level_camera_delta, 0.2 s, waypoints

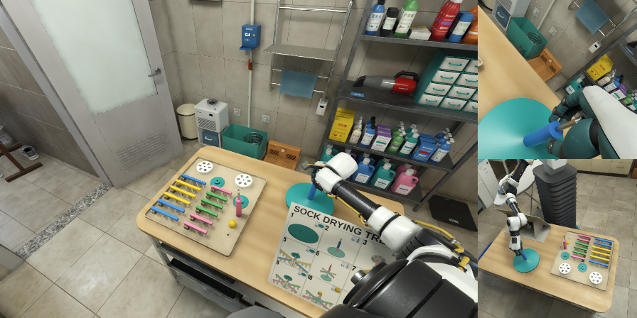R 315 653 576, -1 100 0, 13 0 99, 17, tips 13 30 124, 23 64 125, 6 62 124, -10 41 57, -21 41 51. Base. Head -30 42. Camera 790, 0 67 74, 100 0 0

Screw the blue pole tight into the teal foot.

R499499500500543499485t504511497i499494498m501496498r499501500l500501500 B500500500
